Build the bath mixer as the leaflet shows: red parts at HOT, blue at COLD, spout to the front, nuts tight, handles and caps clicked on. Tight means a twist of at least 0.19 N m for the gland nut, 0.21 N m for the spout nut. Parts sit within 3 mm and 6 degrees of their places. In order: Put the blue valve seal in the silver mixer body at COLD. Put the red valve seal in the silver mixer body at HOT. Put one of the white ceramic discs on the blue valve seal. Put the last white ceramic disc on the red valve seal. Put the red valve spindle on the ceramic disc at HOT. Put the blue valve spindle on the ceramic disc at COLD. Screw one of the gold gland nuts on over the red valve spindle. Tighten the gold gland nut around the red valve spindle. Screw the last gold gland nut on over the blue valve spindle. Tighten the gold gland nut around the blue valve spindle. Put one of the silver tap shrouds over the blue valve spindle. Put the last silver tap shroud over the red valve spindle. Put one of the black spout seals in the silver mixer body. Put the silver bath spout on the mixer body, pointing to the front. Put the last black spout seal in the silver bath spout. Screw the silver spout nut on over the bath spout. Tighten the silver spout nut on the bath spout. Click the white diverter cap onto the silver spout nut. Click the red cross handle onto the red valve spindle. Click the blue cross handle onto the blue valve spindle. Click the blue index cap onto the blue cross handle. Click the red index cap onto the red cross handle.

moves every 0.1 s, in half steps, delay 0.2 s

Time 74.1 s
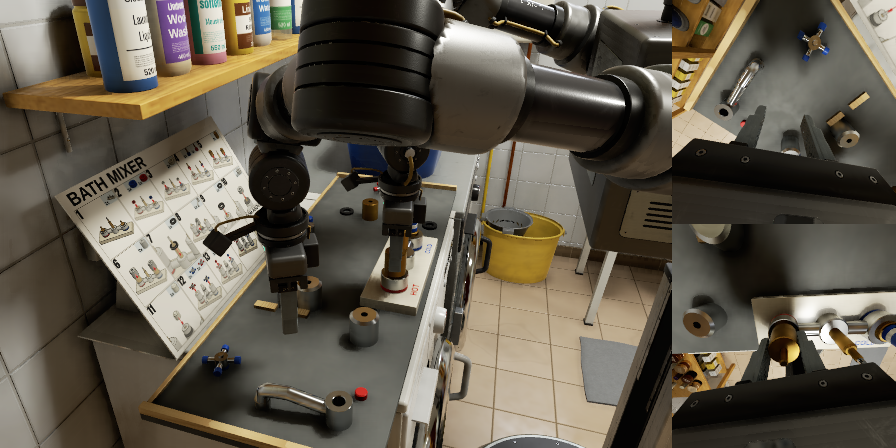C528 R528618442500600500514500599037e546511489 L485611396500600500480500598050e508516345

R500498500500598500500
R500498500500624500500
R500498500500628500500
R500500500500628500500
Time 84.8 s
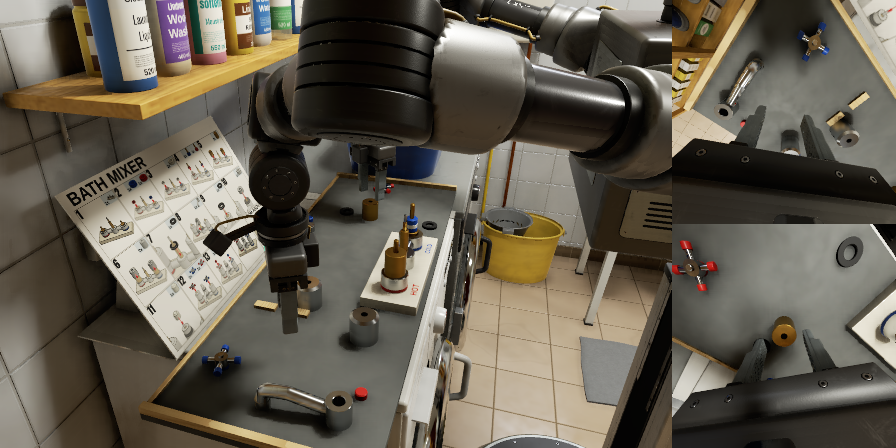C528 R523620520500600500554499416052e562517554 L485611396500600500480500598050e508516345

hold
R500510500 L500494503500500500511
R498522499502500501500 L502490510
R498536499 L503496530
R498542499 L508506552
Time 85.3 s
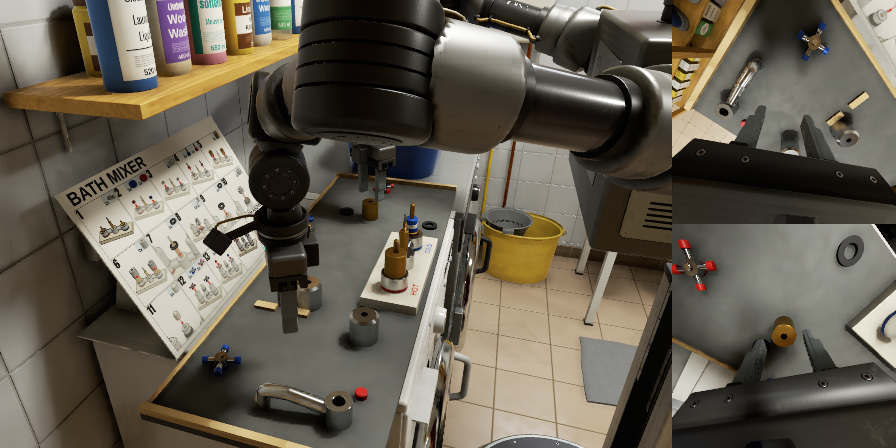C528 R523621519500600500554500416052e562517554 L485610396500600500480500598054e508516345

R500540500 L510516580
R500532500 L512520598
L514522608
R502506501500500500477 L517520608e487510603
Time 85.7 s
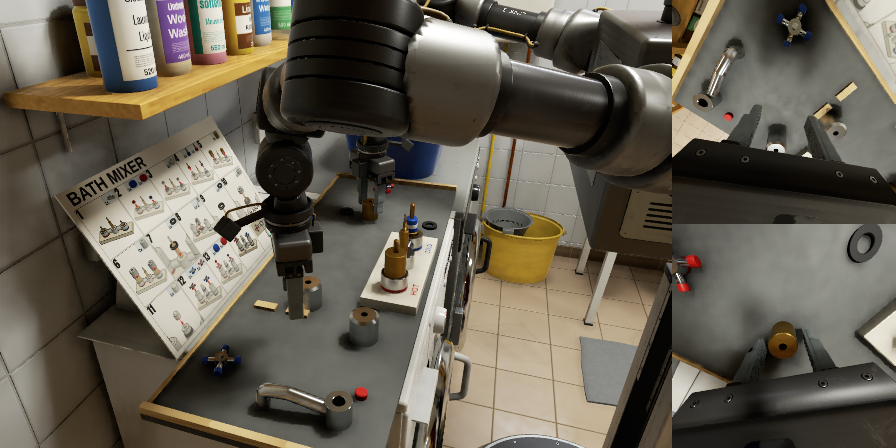C528 R522629519500600500554500416052e560523553 L487612408500600500480500598061e506517353

L515520598
L513518586
L507514562
L504512538
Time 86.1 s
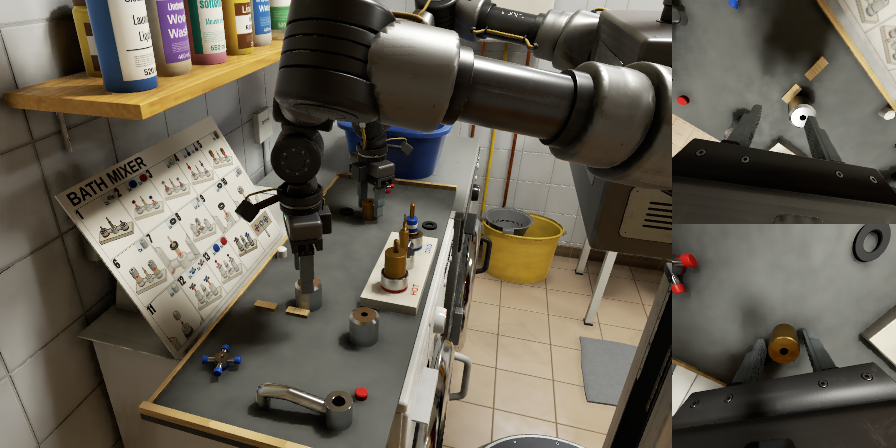C528 R522631519500600500554500416045e559525553 L489616429500600500480500598061e503519373

L502510515
R500496497 L502508504
R500486497
R501468496500496500500
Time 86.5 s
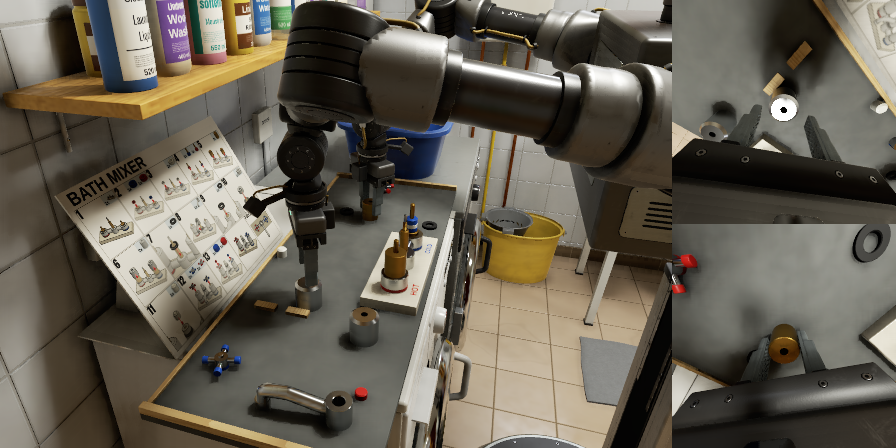C528 R522631519500600500554500416037e559525553 L490619436500600500480500598061e503522382

R508444485500478500500
R514424469500454500500
R521422449500426500500
R526434437500408500500e499434465
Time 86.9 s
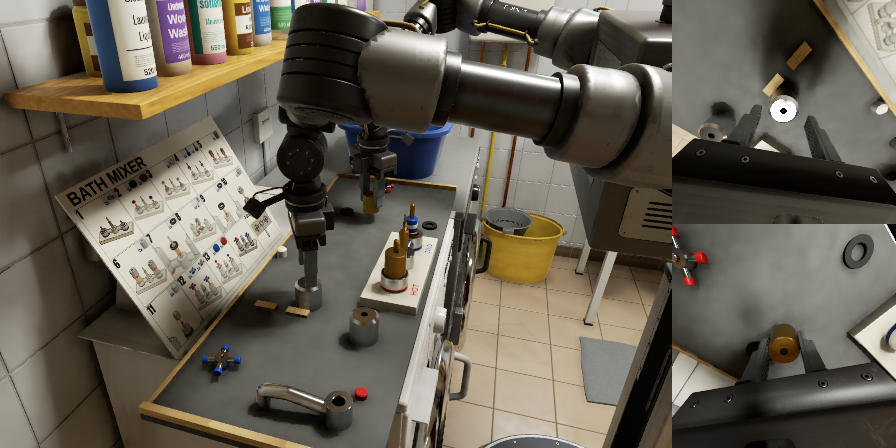C528 R523623517500600500562500421037e560520553 L490619436500600500480500598061e503523382

R527454433500396500500e495446461
R528470434501394498500e490458457
R528464434500396497500e493458457
R528446434498400499500e501444453
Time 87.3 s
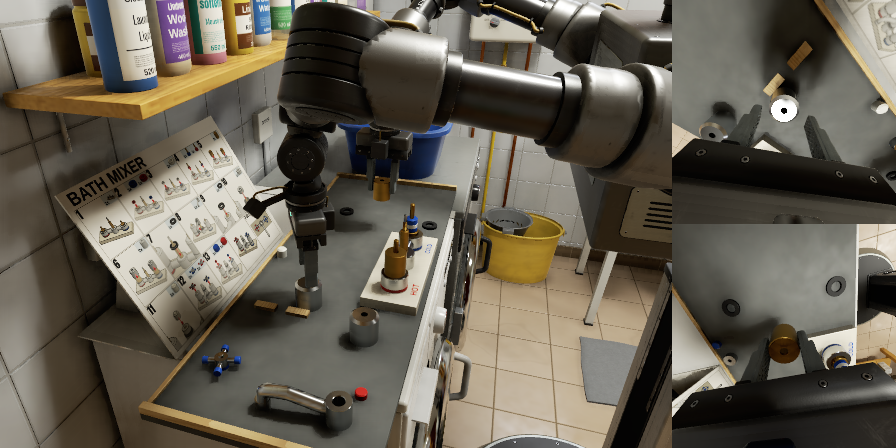C528 R528611505499600500597501475037e560508547 L490619435500600500480500598061e502523382

R527428433500400500500
R530422433500396500500
R530434433500398500500
R527454436500404500500
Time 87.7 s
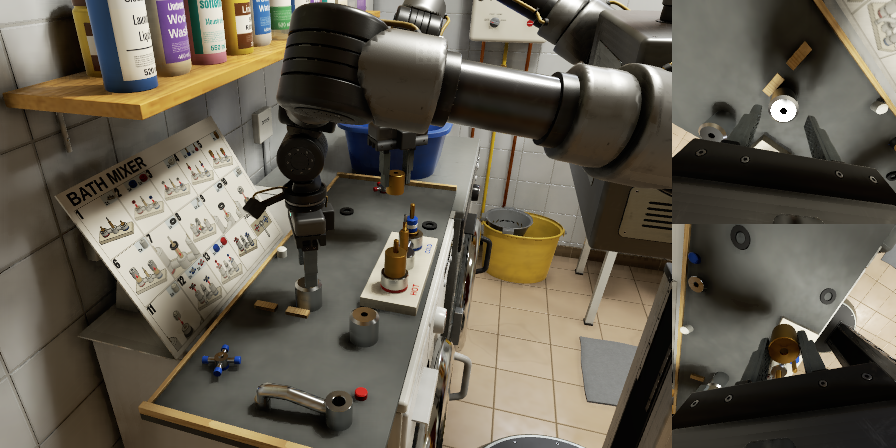C528 R534600492499600500590500544037e560497537 L490619436500600500480500598061e502523382

R523488443500412500500
R518518452500424497500e483500456
R512550471500450497500
R506566487500480500500
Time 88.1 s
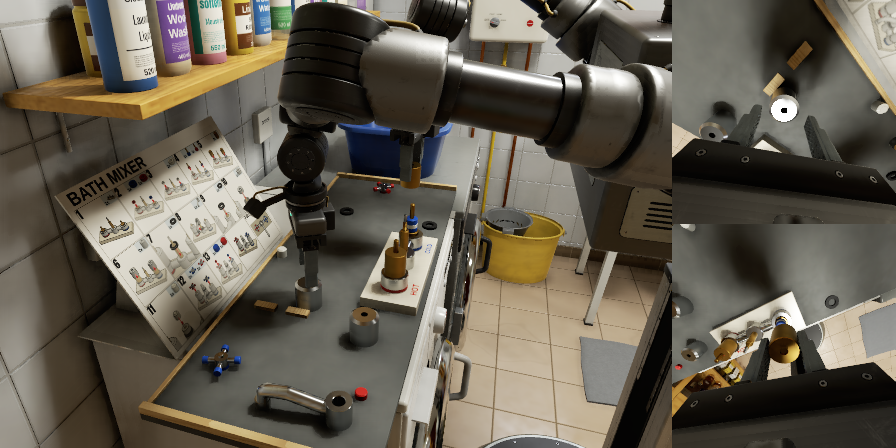C528 R539594480499600500545500590037e561489528 L490619436500600500480500598061e502523382

R503558497
R500542500
R500522500
R500510500
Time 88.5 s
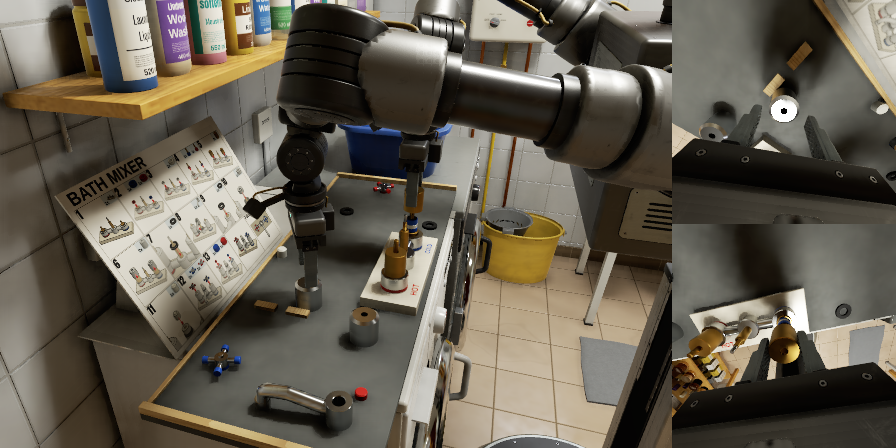C528 R540605477500600500531500595037e556496523 L490619436500600500480500598061e503523382

R501504498
hold
hold
hold
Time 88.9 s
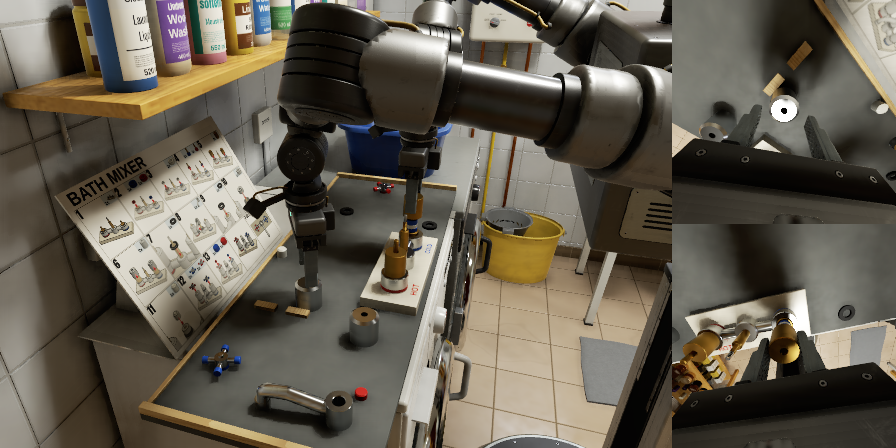C528 R540608477500600500531500595037e554499523 L490619435500600500480500598061e503523382

hold
R502500501
R502502501
R502506501 L500500500
R500510500
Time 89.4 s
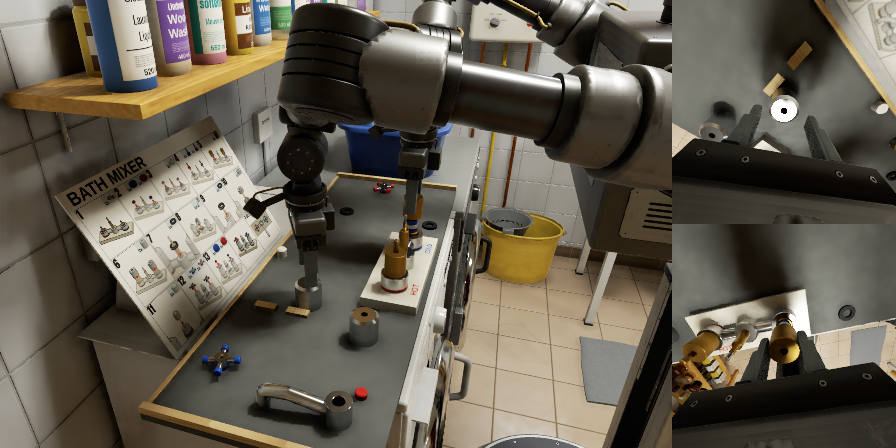C528 R540608477500600500531500595037e554499523 L490619436500600500480500598061e503523382

R500510500
R500510500
R500510500
R500510500
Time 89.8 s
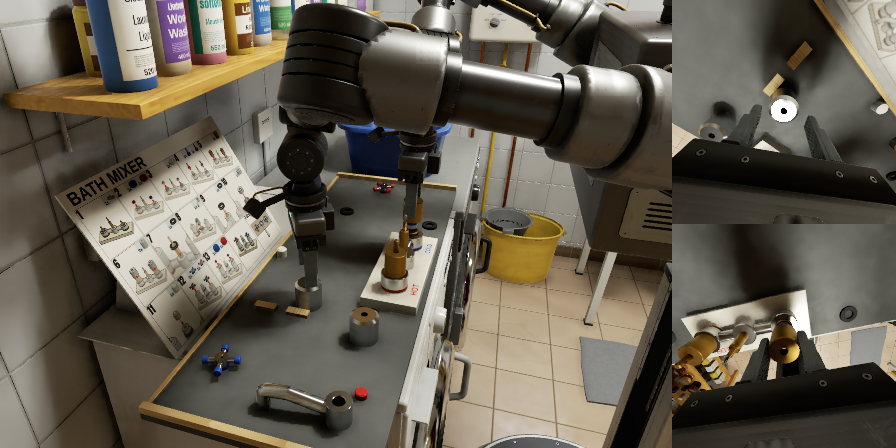C528 R540610477500600500531500595037e553500523 L490619436500600500480500598061e503523382

R500510500
R500510500
R500510500
R500510500
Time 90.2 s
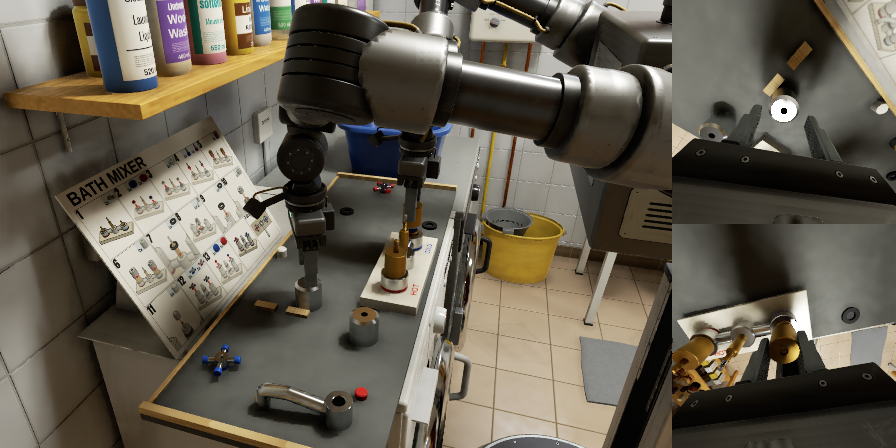C528 R540613477500600500531500595037e552502523 L490619436500600500480500598061e503523382

R502510501
R503510500
R501510498
R500510500
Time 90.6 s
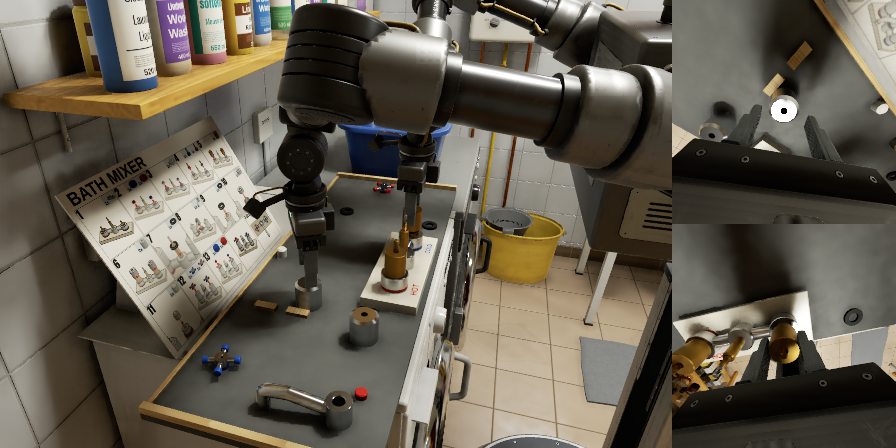C528 R540615477500600500531500595037e551504523 L490619436500600500480500598061e503523382

R500510500
R500508500
R500506500
R500498500
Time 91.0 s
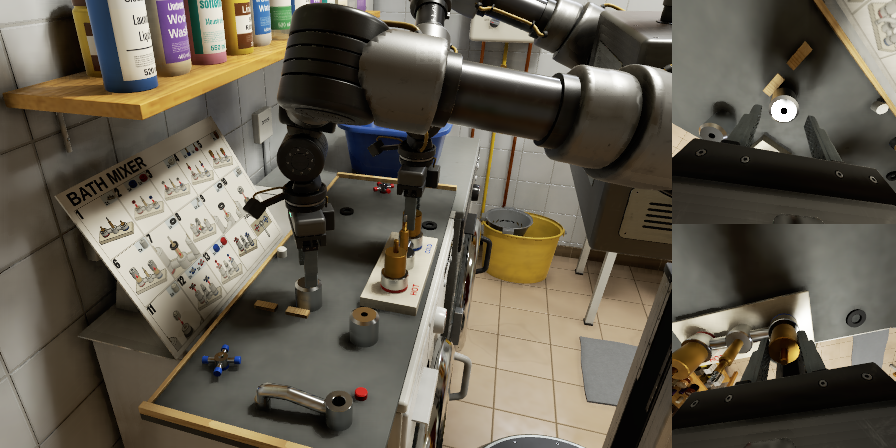C528 R540617477500600500531500595037e550506523 L490619436500600500480500598061e503523382

hold
hold
hold
hold
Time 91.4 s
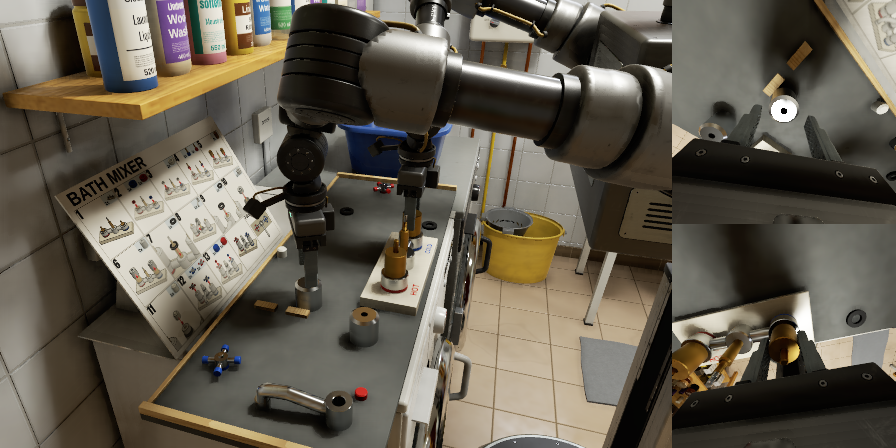C528 R540617477500600500531500595037e550506523 L490619436500600500480500598061e503523382

hold
R500500500500548500500
R502502501500596500500
R502502501500622500500
R500502500500624500500e498514509
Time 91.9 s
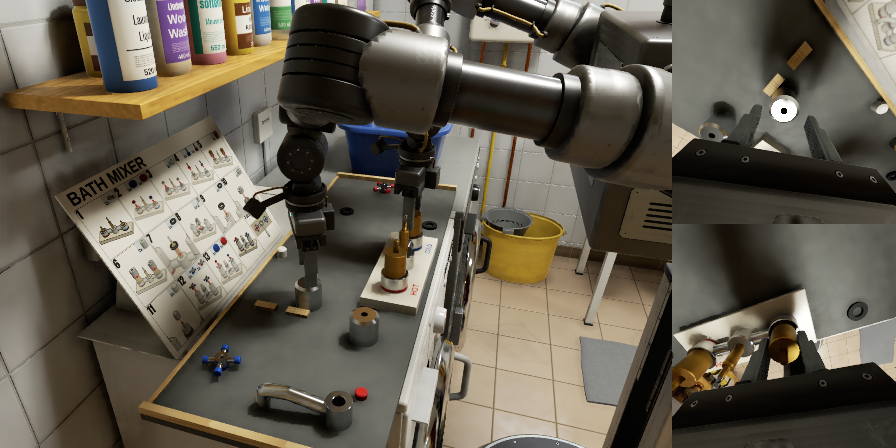C528 R540617477500600500550500587037e550507523 L490619436500600500480500598061e503523382

R501502498500624500500
R501502498500626500500
R501502498500626500500e496516507
R501502498499626502500
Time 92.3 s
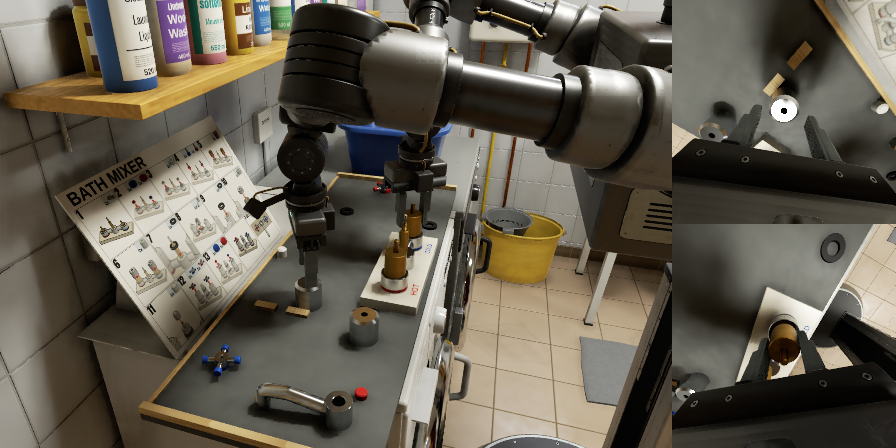C528 R540617477500600500598500520037e550510525 L490619436500600500480500598061e503523382

R501502498499624502500e499510507
R500502500499624502500
R500502500500624500500
R500502500500624500500
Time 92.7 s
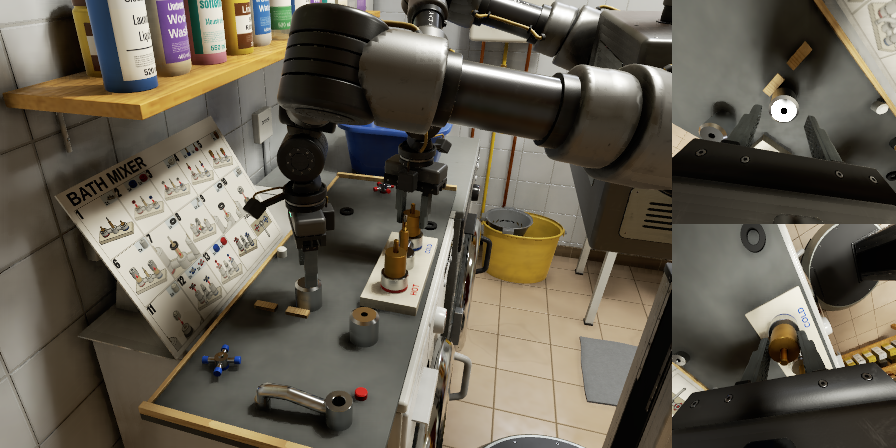C528 R540617477500600500578500438037e549512527 L490619436500600500480500598061e502523382

R500502500500624500500e498514506
R500502500500624500500
R500502500500624500500
R500502500500626500500e499512507
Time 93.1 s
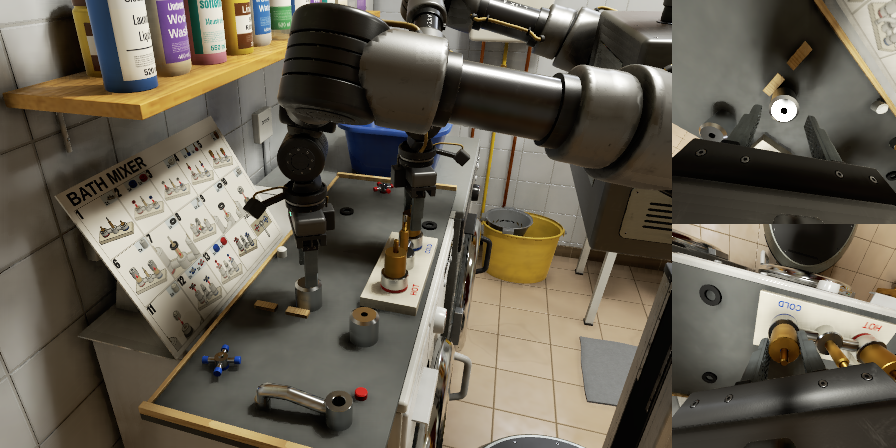C528 R540617477500600500504500400037e549515528 L490619436500600500480500598061e503523382

R500502500500624500500
R500502500500624500500
R500502500500624500500e498518506
R500502500500626500500
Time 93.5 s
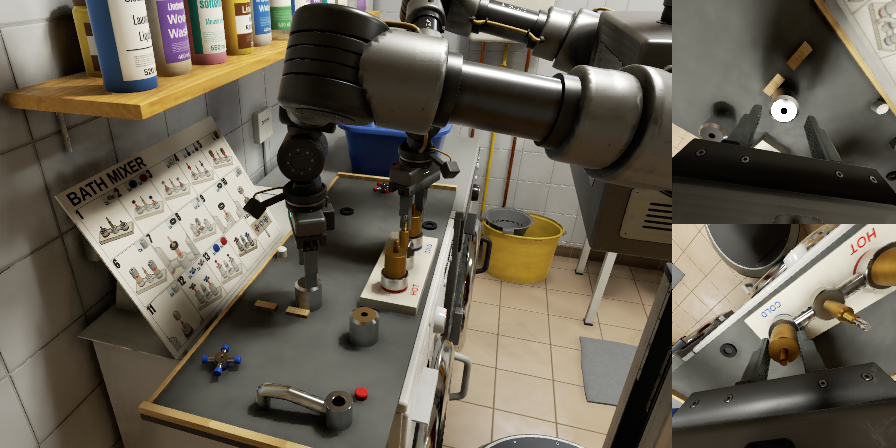C528 R540617477500600500427500432037e549518529 L490619435500600500480500598061e503523382

R500502500500626500500e499512504
R500502500500626500500
R500502500500626500500
R500504500500624500500e499514504
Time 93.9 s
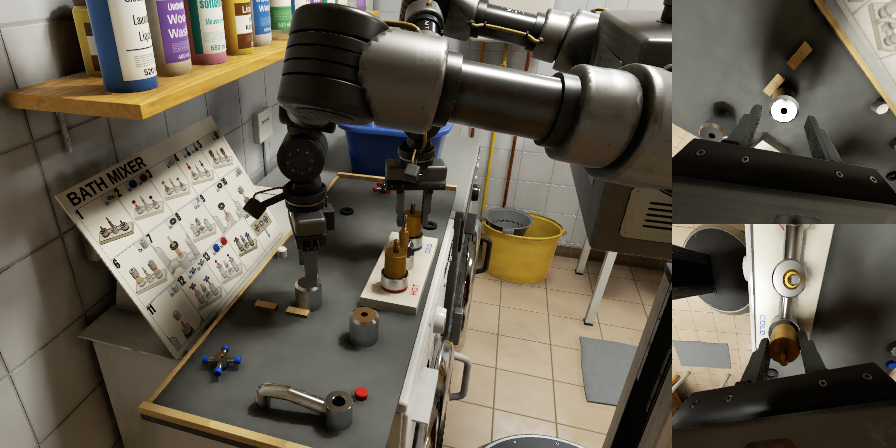C528 R540617477500600500401500512037e548521531 L490619435500600500480500598061e502523382

R500504500500624500500
R500504500500616500500
R502502501500578500500
R502504501500534500515
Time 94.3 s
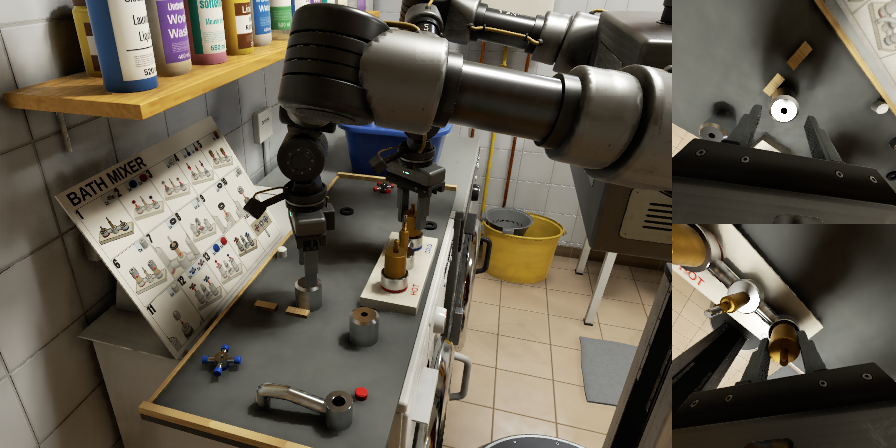C528 R540617477500600500444500583037e548523532 L490619436500600500480500598061e503523382

R500504500500506500509
hold
R500500500
R500500500500492500500
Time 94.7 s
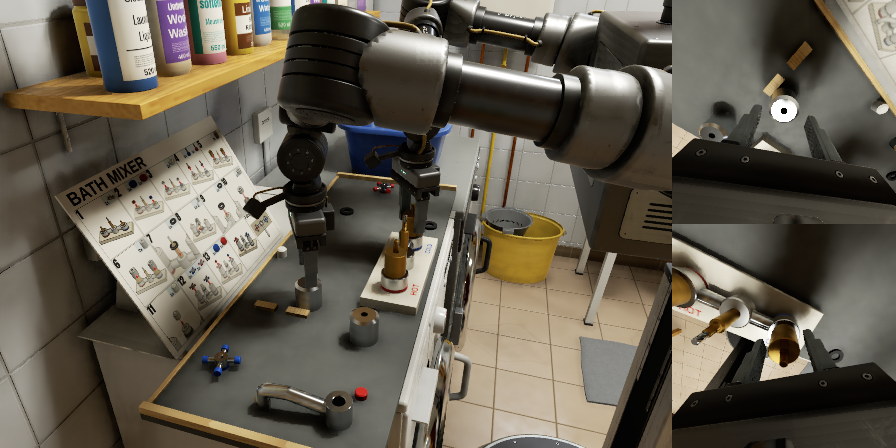C528 R540618477500600500466500594047e548525532 L490619436500600500480500598061e503523382

R501500498500452500500e500490494
R501498498500406500500
R501498498500378500500
R502500501500372500500e501484496
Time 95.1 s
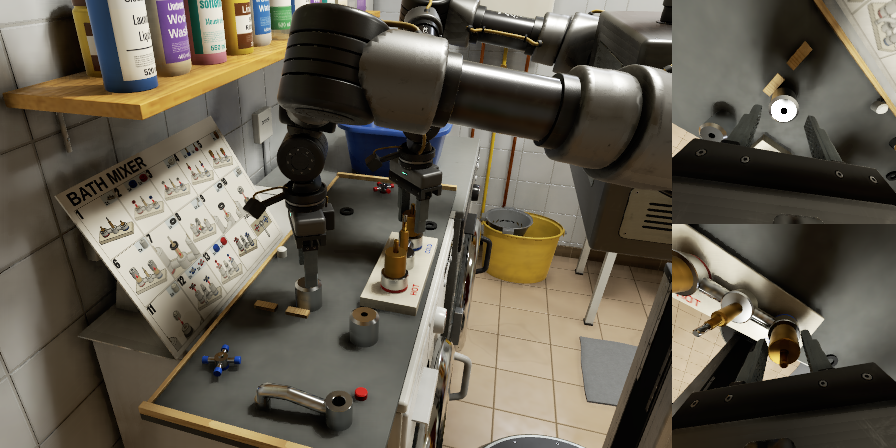C528 R540618477500600500447500585046e548525532 L490619436500600500480500598061e503523382

R502500501500372500500
R500498500499374502500
R500500500500374500500
R500500500500374500500e501484493
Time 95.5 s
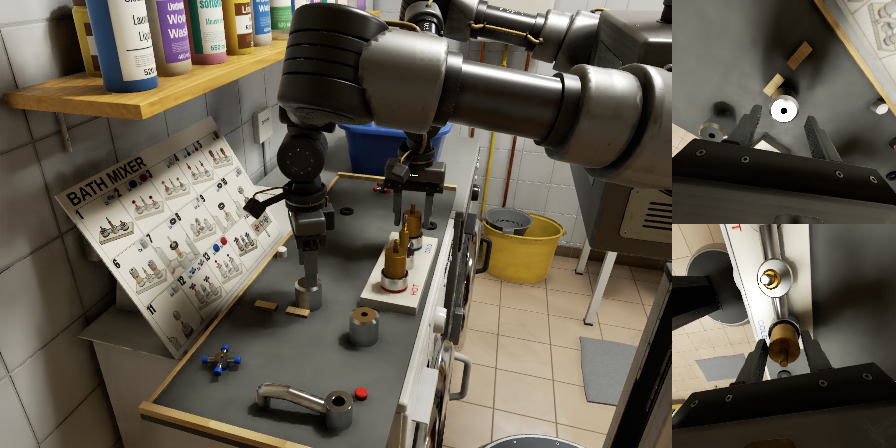C528 R540618477500600500401500513046e548521531 L490619436500600500480500598061e503523382

R500500500500372500500
R502498501500372500500
R503498500500372500500e502482494
R502500501499372502500
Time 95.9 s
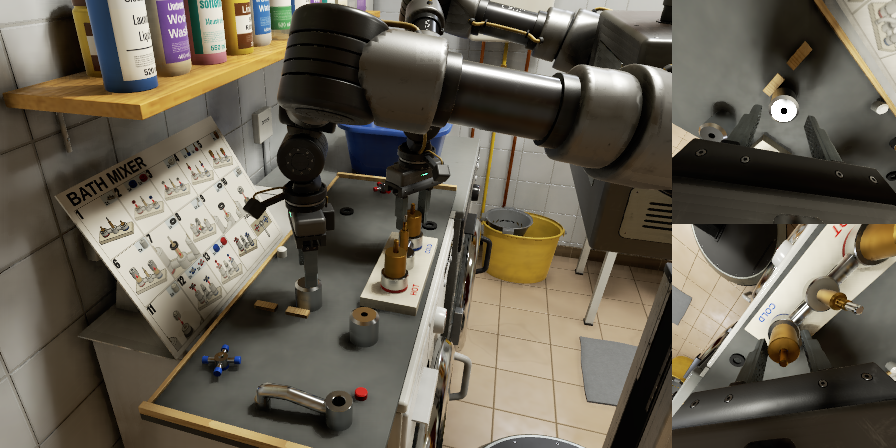C528 R540618477500600500426500432046e549519530 L490619436500600500480500598061e502523382

R500500500499374502500
R500500500500374500500
R500498500502374501500e501482490
R500498500500374500500
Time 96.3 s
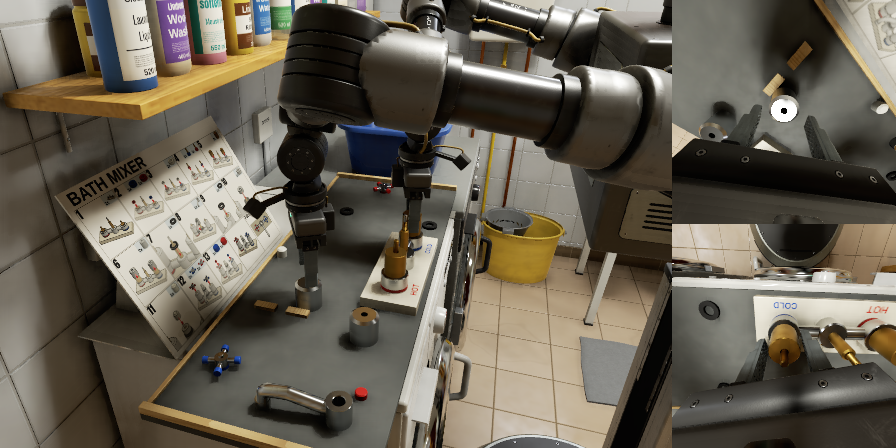C528 R540618477500600500506500400046e549516529 L490619436500600500480500598061e503523382

R500498500500374500500
R500500500500374500500e502486491
R499500502500372500500
R500500500500374500500
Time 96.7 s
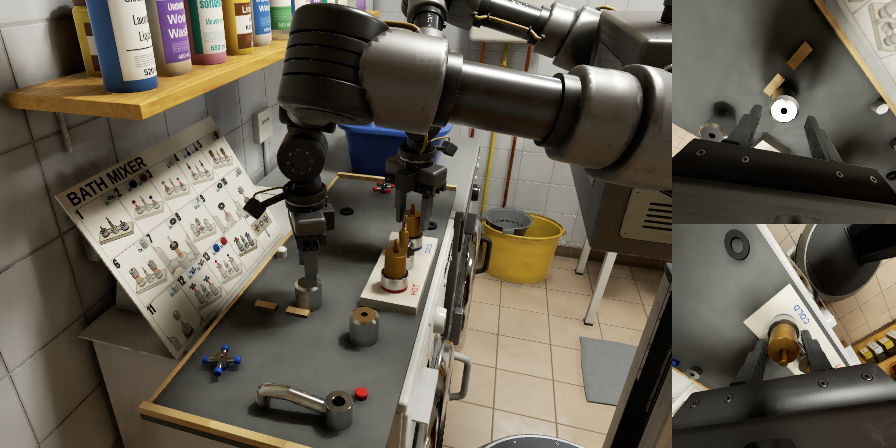C528 R540618477500600500580500441046e549514527 L490619435500600500480500598061e503523382

R500500500500374500500e501486490
R501500498500374500500
R500498500500374500500
R500500500500374500500e502488491
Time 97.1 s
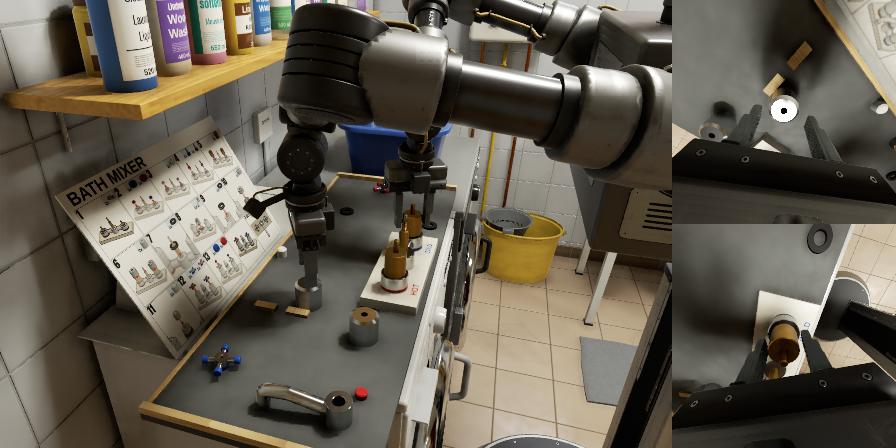C528 R540618477500600500597500524046e549511525 L490619436500600500480500598061e503523382

R500500500500374500500
R500500500500380500500
R500498500500422500500e502488491
R500498500500468500483
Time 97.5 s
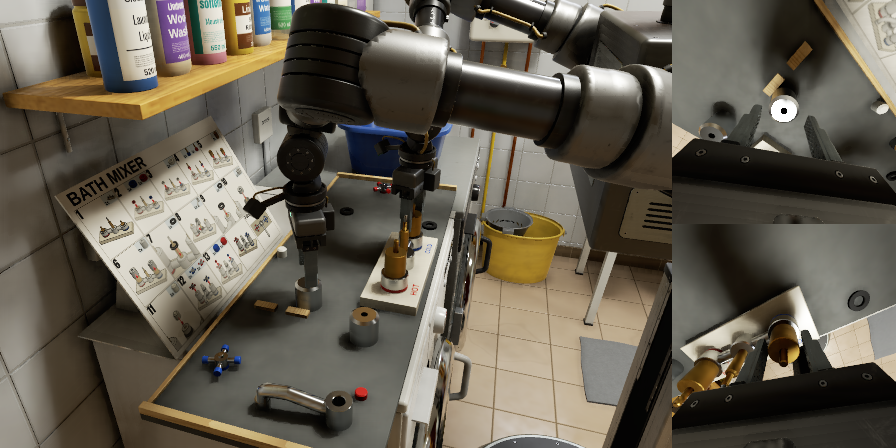C528 R540618477500600500543500590046e550508523 L490619436500600500480500598061e502523382

hold
hold
hold
hold
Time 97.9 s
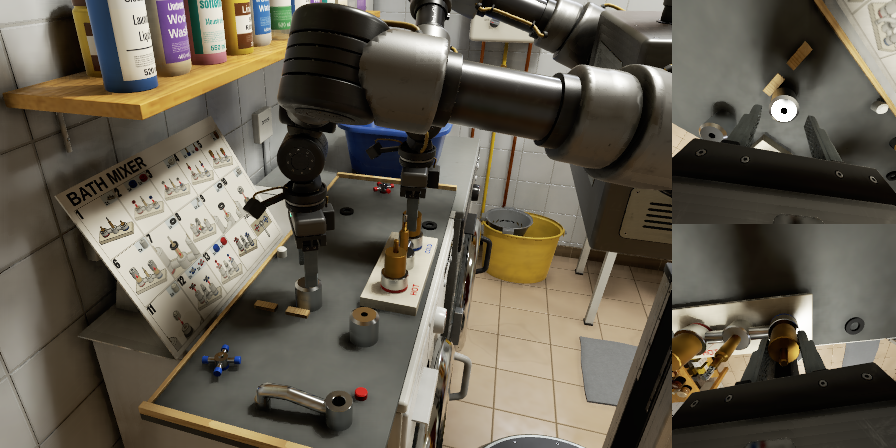C528 R540617477500600500520500598037e550506522 L490619436500600500480500598061e503523382

hold
R500500500500500500490
R500500500500508500500
R500500500500550500500
R500500500500594500500
R500500500500622500500
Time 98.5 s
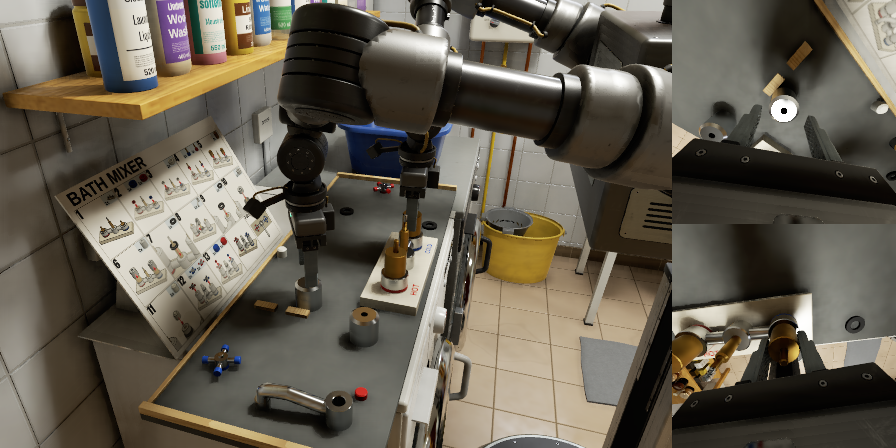C528 R540617477500600500525500597037e550506522 L490619436500600500480500598061e503523382

R500500500500626500500e498512509
R500500500500626500500
R500500500500628500500
R500500500500628500500e499512510
